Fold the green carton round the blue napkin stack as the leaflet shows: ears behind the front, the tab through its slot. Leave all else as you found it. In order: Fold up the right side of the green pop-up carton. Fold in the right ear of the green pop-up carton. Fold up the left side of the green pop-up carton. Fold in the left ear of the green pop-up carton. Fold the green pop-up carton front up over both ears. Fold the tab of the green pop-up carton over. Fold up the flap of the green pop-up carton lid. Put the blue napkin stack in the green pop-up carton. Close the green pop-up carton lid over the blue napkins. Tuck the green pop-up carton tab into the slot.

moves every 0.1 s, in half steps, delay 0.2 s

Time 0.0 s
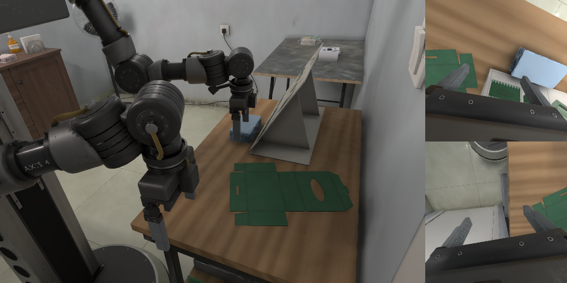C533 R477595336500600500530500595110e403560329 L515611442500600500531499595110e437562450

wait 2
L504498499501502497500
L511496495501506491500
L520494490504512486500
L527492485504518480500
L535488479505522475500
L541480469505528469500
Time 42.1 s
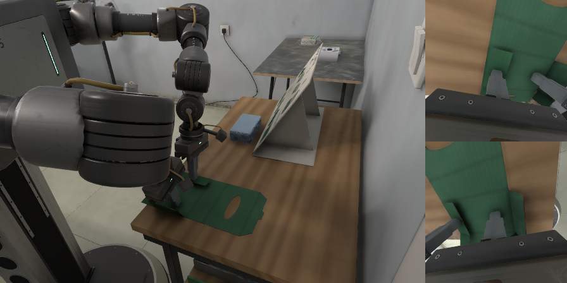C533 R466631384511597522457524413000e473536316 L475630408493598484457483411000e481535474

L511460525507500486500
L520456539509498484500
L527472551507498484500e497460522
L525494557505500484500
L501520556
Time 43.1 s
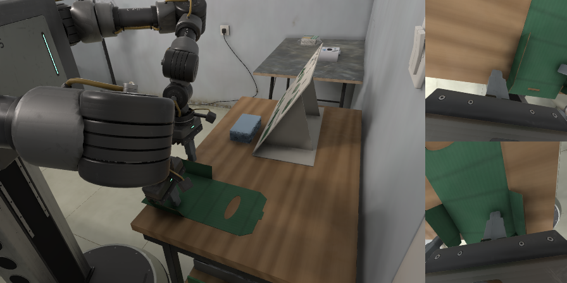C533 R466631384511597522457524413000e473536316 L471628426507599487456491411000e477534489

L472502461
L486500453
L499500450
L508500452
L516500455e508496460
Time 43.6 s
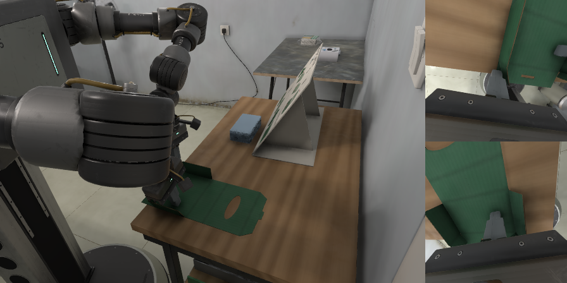C533 R466631384511597522457524413000e473536316 L462630418506599484456489411000e480536479

L524500459498500500500e506490468
L537500476e501494488
L542500496e498498508
L528500505e499496512
Le498500506
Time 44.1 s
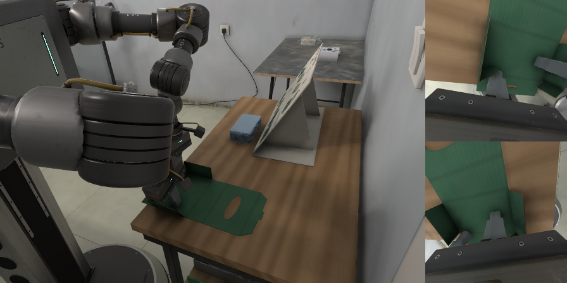C533 R466631384511597522457524413000e473537316 L468629409506599484456488411000e481535473

hold
hold
hold
hold
L484500491
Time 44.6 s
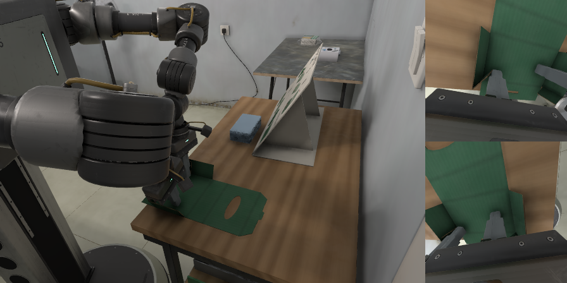C533 R466631384511597522457524413000e473536316 L470629410506598484456488411000e481535474

L465500484
L453500484
L451498490
L460498500500488502500
L470498504502472504500
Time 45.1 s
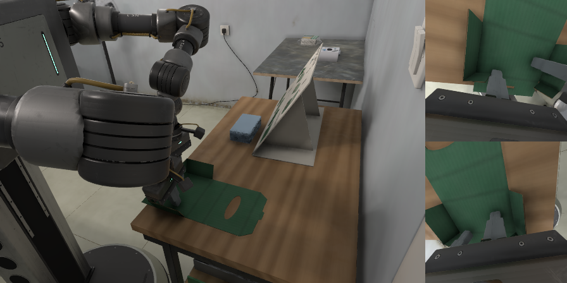C533 R466631384511597522457524413000e473536316 L465629407506598483456488411000e481536470

L476498507502448508500e503490472
L478496505505430510500e502490462
R502502498 L478496505505422510500e502492462
R504496500500500502500 L476498503505418510500
R516490503497498512500 L476502503505418510500
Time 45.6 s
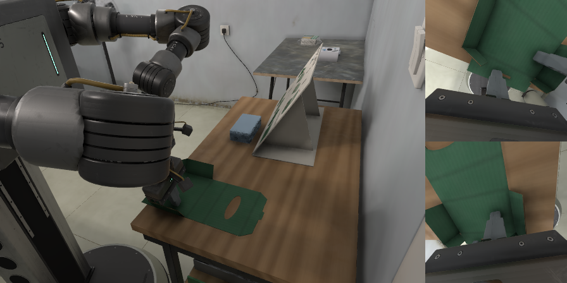C533 R466631384511597522457524413000e473536316 L456628408507599488495489401000e482535461

R529486511491496522500 L474502497505418510500e500484452
R537488518489496529500 L476504495505418510500e497478450
R541496522490496531500 L478506493505418510500e496490458
R543504524490496531500 L478508491505418510500e497510472
R541506524491496528500 L480510491505424510500e497512478
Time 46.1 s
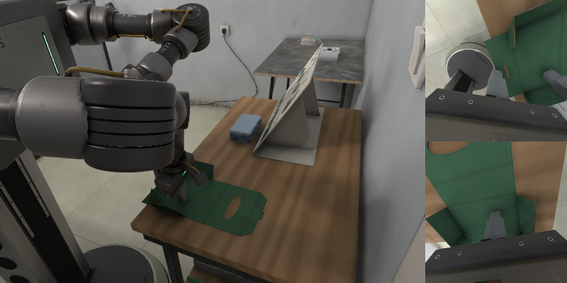C533 R472628386495599516456512411000e474533322 L450629408504600497563495423000e481533450

R525512517495498518500 L490516495502450506500e497516490
R510518507 L498520496
R500516500 L506514494
L514504491500500500500
R500510498 L514496495
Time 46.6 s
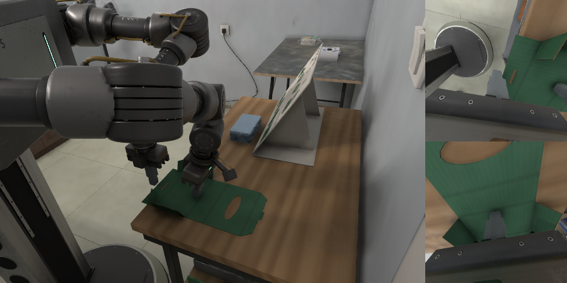C533 R479631390478597511457500410000e475534332 L447632406500600500590500457000e481537448

L510488497
L510480497498500498500
L512474495496500496500
L516472493494500494500
L520472491490500493500
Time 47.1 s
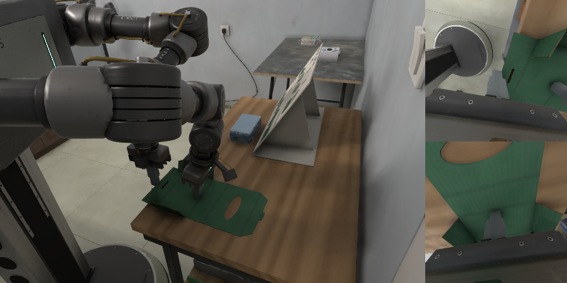C533 R479631390479597511457501410000e475534332 L448630405500600500590500457000e481535448

L516482493492500492500
hold
hold
hold
L516494493492500494500
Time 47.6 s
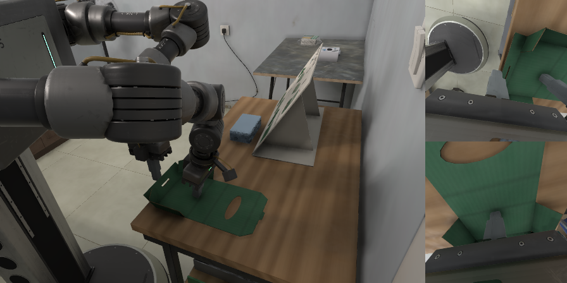C533 R479631390479597511457501410000e475534332 L450625404504600495590494457000e482531451

L527488489485500487500
L537488484479498483500
L539496482477498481500
L537502482477500481500
L535508484479500481500
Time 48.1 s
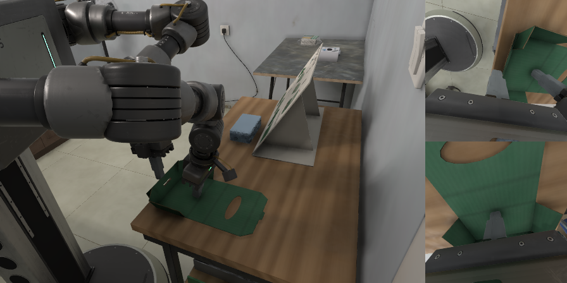C533 R479631390479597511457501410000e475534332 L456623402513598484589482459000e482531457

L533514484481500485500
L529520486487500489500
L523522489494500494500
L518520493
L512514495
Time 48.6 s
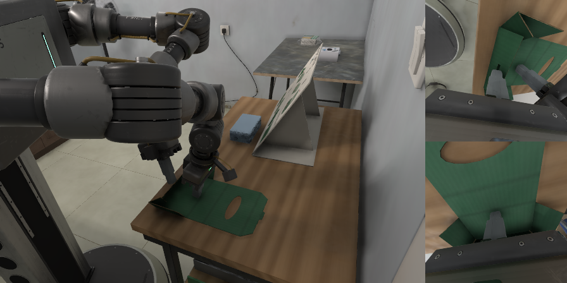C533 R479631390479597511457501410000e475534332 L463626398525592469585464463000e481540465

L506506498
L496488502
L486472507
L471468514498500500500
L463472518e505464480
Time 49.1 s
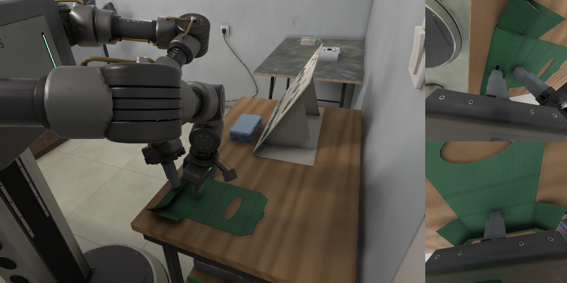C533 R479631390479597511457501410000e475534332 L464626398526592469585464463000e481539465

L459484520e503474472
L465488522502500502500
R498504500 L494474536506500506500
R496492496 L531456550510500507500
R487458477500500492500 L561460555512500509500
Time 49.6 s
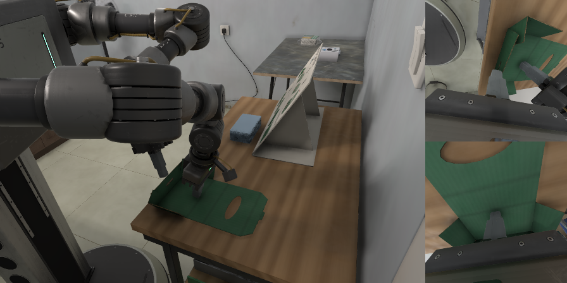C533 R479631390479597511457501410000e475534332 L455620402525592469586464463000e482531462

R478426455501502484500 L575474548513500511500
R463422436503502480500 L584488540513500511500
R450440426505502480500e485448403 L588496532515500511500
R438466419505500480500 L590506529515500511500
R432492419503500480500 L584516530513500511500
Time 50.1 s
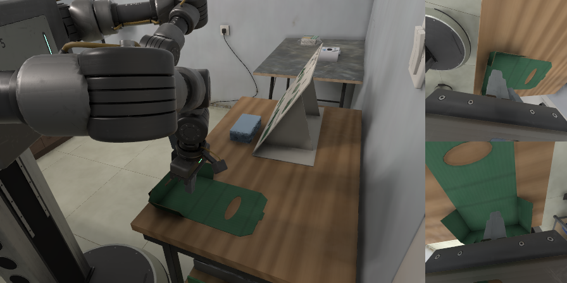C533 R475619383488599512456505410000e474526319 L470613414517596478588475460000e480523481

R445536443503502482500 L553546519513500509500e503522490
R468568472503502484500 L522570503512500509500e510536465
R494556506501500490500 L497556480
R514522533 L486522465
R518502541 L480502465
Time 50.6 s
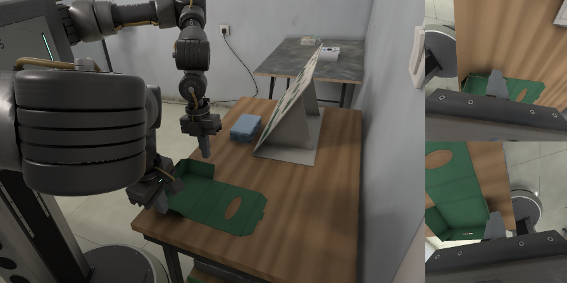C533 R461622367506599516457517411000e470528302 L486622419507599489590489458000e480526481

R512498529 L485498477
R502498502 L500496496
R501496478500502500500 L517494511
R526492463500510500500 L544484500
R558486461500522500500 L563476475498500500500
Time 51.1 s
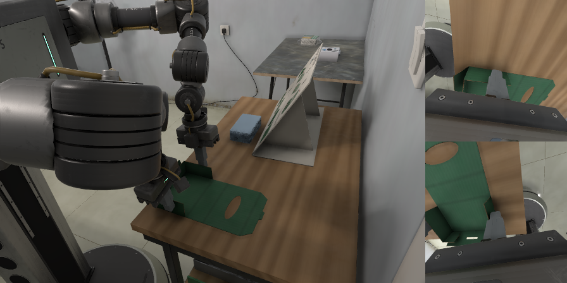C533 R464624372507598516457517411000e472530306 L484624414507599490590490458000e481528475

R582488466500544502500 L568474452490500495500
R591492473498566504500e500486494 L561480439481500487500
R589500487498576504500e507490518 L536496428475500483500
R592502501498578502500 L512510419473500481500
R590508505498578502500 L496520414473500481500e501540482
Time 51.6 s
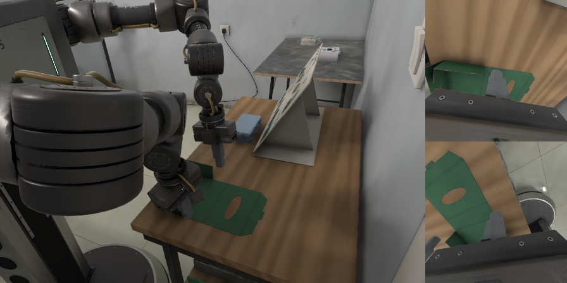C533 R481622364510599512428516432000e470527302 L499619404512598482589481459000e481527472

R590508505498578502500 L491524410473500481500
R588508505498578502500 L498534416475498483500
R588508507498578502500 L502542426475498483500
R587512510498578502500 L504544456483500489500
R583514510498574502500 L499538486
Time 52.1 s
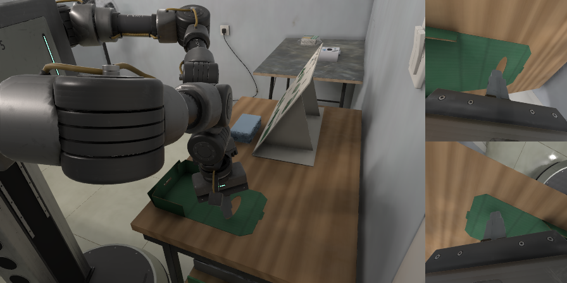C533 R505624365512599502401512495000e474531315 L500626383527588461585459466000e481541466

R579524510498556502500 L498524498
R573532510498534500500
R548534506
R522526503500502498500
hold
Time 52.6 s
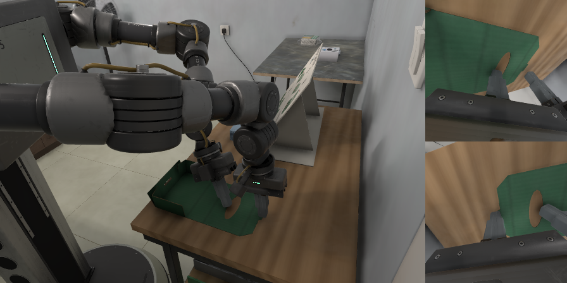C533 R524629368509599495410510543000e474539337 L500630379531584456583453468000e480546467

R502504498
R502504498500500500500
hold
hold
R498502500
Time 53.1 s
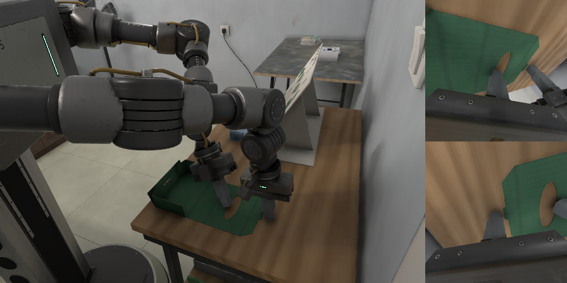C533 R525631368510599495410511543000e474540338 L500630379531584456582453468000e480546467

R494502504
R488502507
R486502507
R492500502
R496498502
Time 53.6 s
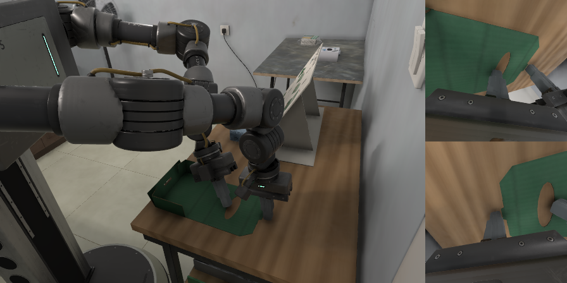C533 R524631369510599495411511543000e474540337 L500630379531584456583453468000e480546467

R496494502
R496490502
R494488502
R494490502e500486496
R494498502
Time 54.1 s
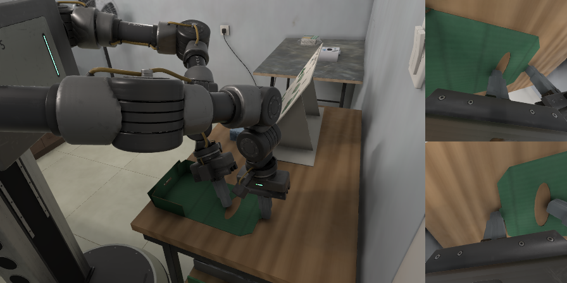C533 R524630369510599495411511544000e474539335 L500630379531585456583454468000e480546467

R494506502
R496508502
R498506502
R496504502
R496502502
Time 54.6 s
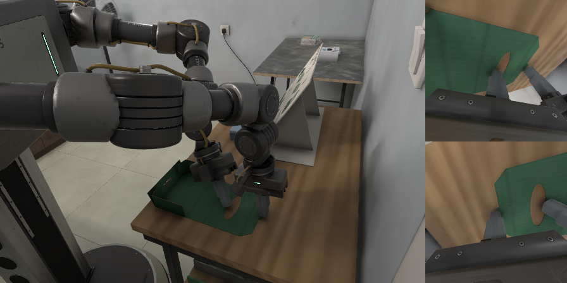C533 R522630369510599495411511543000e474538335 L500630379531584456583453468000e480546467

R496502502
R496504502
R494506502
R496506502
R498504500
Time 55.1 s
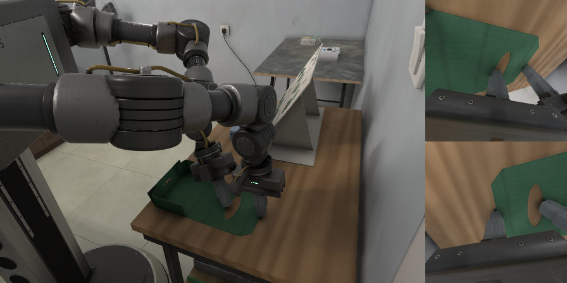C533 R521630370510599495410511543000e474538335 L500630379531584456583453468000e480546467

R498504500
hold
R500500500
R504492500
R510486495
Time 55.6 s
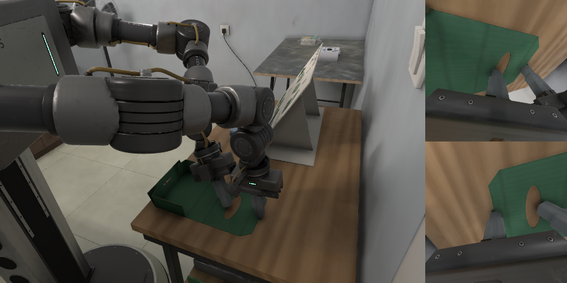C533 R520631371510599495411511543000e474539334 L500630379531584456583453468000e480546467

R518488491
R521496489
R518500493
hold
R502502498
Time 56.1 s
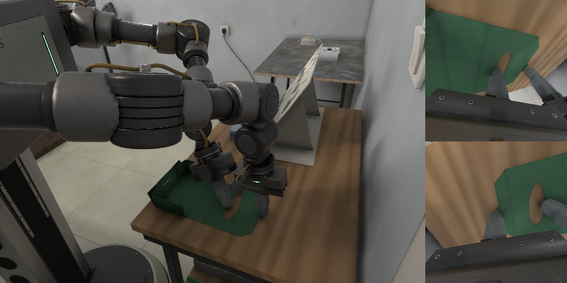C533 R523629369509599495410511543000e474538335 L500630379531584456583453468000e480546467

hold
hold
hold
R502502500
R502504502
hold
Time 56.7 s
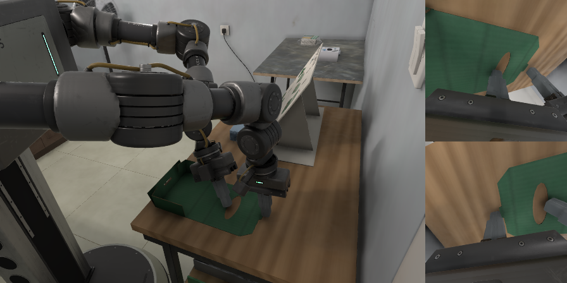C533 R524629369510599495410511543000e474538336 L500630379531584456583453468000e480546467

hold
hold
R508506494
R511510489
R510512491
R504510496
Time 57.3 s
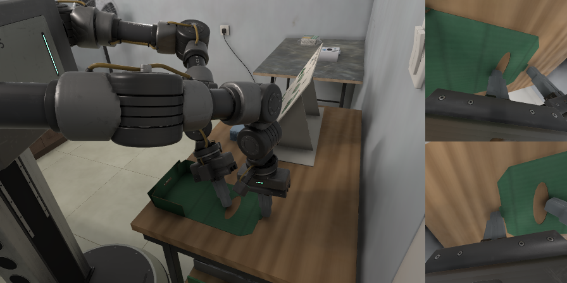C533 R524630368510599495410511543000e474539337 L500630379531584456583453468000e480546467

R500508500
R498506500
R496504502
R492504504
R492504504
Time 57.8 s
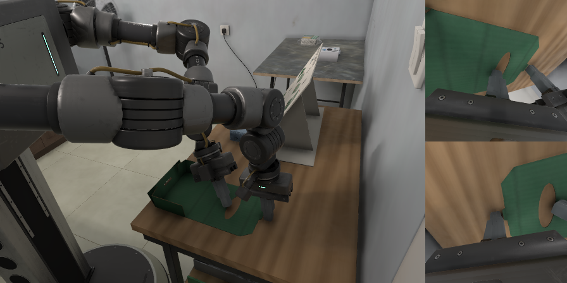C533 R525631368510599495411511543000e474539337 L500630379531584456583453468000e480546467

hold
hold
hold
R498502500
R498500500
R498498500
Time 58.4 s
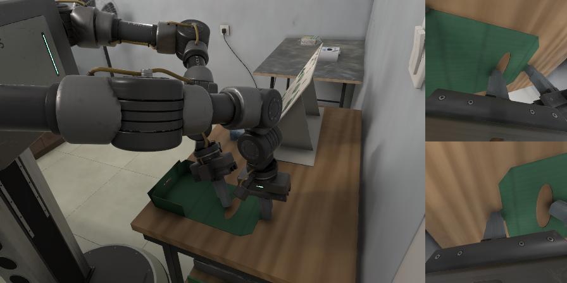C533 R524631368510599495411511543000e474539336 L500630379531584456583453468000e480546467

R500494500
R498494500
R498494502
R496498502
R496500502
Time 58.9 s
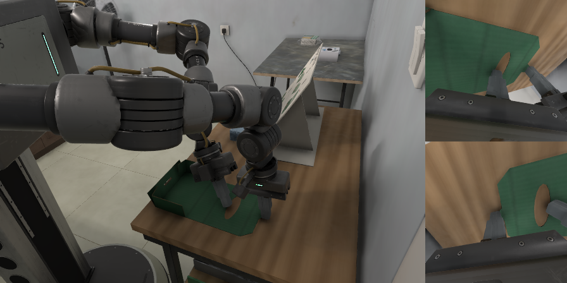C533 R523630369510599495411511543000e474539336 L500630379531584456583453468000e480546467

R496502502
R496504502
hold
hold
hold
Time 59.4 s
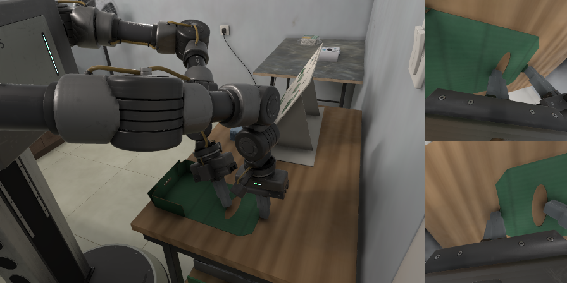C533 R523630369510599495411511543000e474538335 L500630379531584456583454468000e480546467

hold
hold
hold
R498504502
R494504502
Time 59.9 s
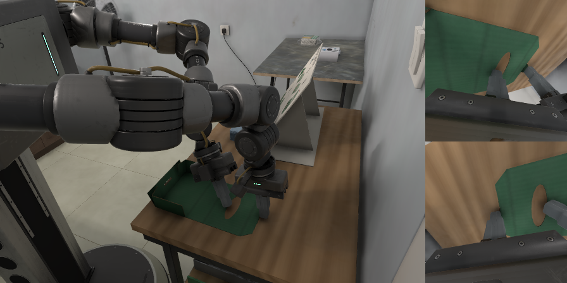C533 R522630369510599495411511543000e474538335 L500630379531584456583453468000e480546467

R494506502
R494506502
R496506502
R494506502
R496506502
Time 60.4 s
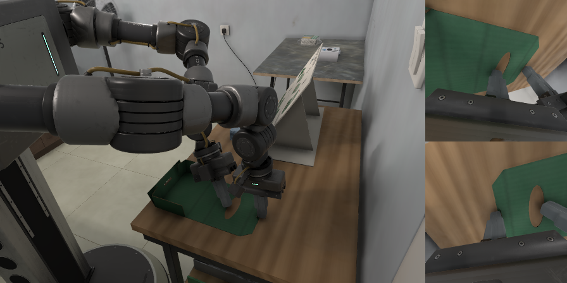C533 R521631370510599495410511543000e474539334 L500630379531584456583453468000e480546467

R496506502
R496504502
hold
R500496500
R508488496
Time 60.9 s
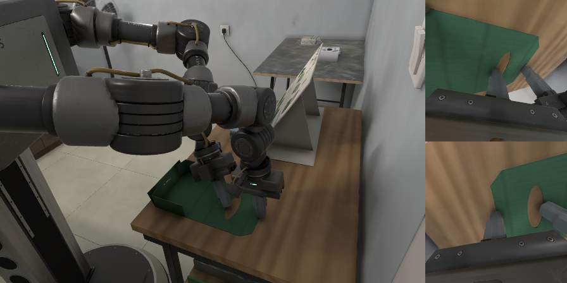C533 R521631370510599495411511543000e474539334 L500630379531585456583454468000e480546467

R520488491
R523496489
R516502491
hold
hold
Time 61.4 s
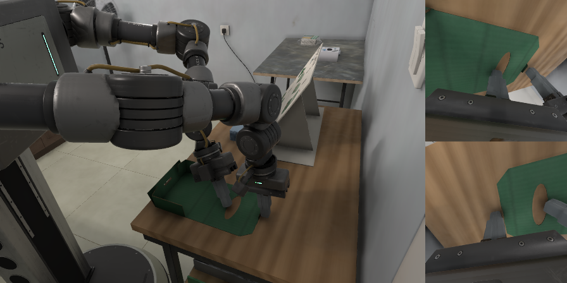C533 R524629368509599495410511543000e474538335 L500630379531584456583453468000e480546467

hold
hold
hold
R500510502
R498516504
R498516504
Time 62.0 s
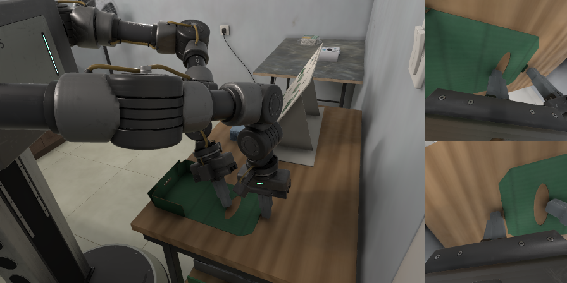C533 R524629368510599495410511543000e474538336 L500630379531584456583453468000e480546467

R500508502
R496504502
R492504502
R492502502
R496500502
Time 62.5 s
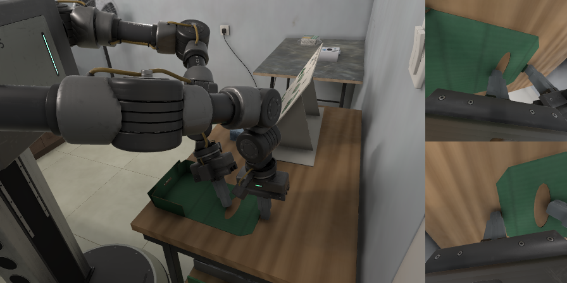C533 R523631369510599495411511543000e474540336 L500630379531584456583453468000e480546467

R498494500
R498490500
R496486502500500502500
R494486502502500506500
R492488504505500510500
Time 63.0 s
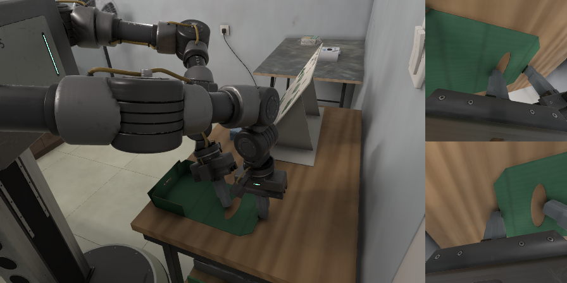C533 R522630369510599495411511543000e474539335 L500630379531585456583454468000e480546467

R490490505507500512500
R488494505507500514500e501490512
R488496505507500516500e499490518
R486502507507500518500e497496526
R484506507509500518500e499504524
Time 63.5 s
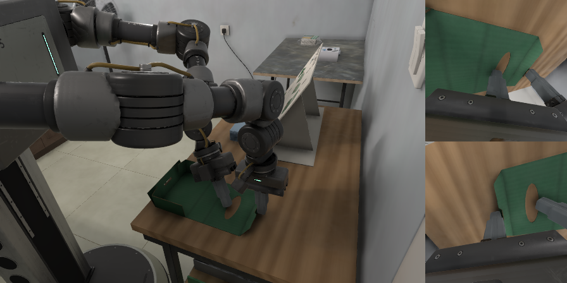C533 R521627370503600499410503544000e474537336 L500630379531585456583454468000e480545467

R482510509509500518500
R480514509507500516500
R482514509507500516500
R488506507507500514500
R490506505
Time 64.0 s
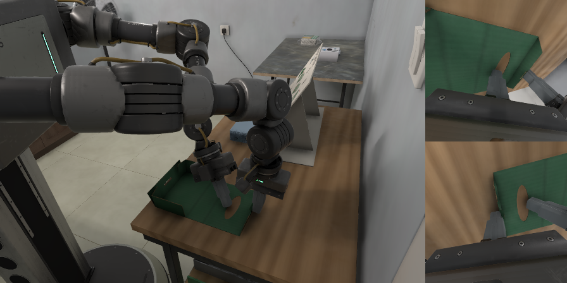C533 R517628372488599506411487544000e473538344 L500630379531584456583453468000e480545467

R496504502
R508504496496498494500e503492488
R518506491493498488500e505486478 L496512500
R521508489491500484500e503490474 L496502500
R521508489493502484500 L496494500
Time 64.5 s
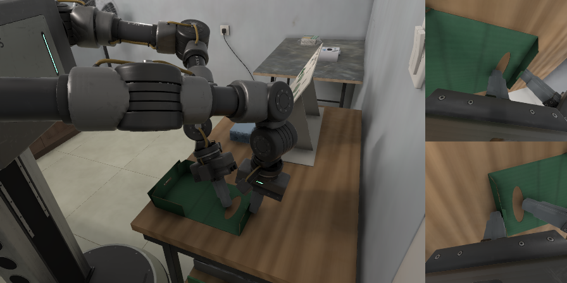C533 R517628372486599506411485543000e473538344 L500630379531584456583453468000e480546467

R512504493495500488500 L496492500
R504500498
hold
hold
hold
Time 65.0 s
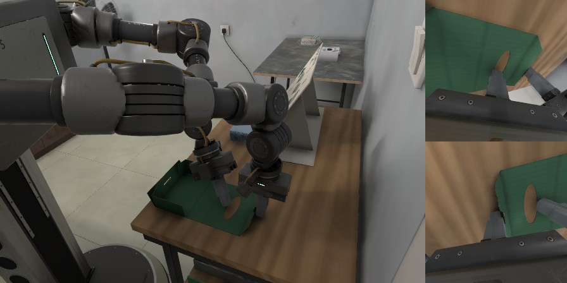C533 R520630370495600502410495544000e474537341 L500629379530585456583454468000e480545467

L500500500
hold
R498498500 L498498500
L498498500
hold
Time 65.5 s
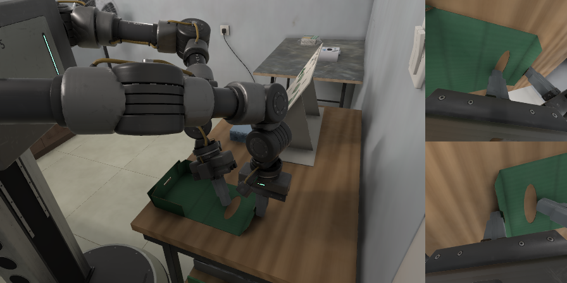C533 R520630370495600502410495543000e474537341 L500629379530585456583455468000e480544467

hold
L501454514500500500540
L498412532502500502540e508428534
L489410563508500506540e504414544
L479440589514500509540e499424554
L476462609519498513540
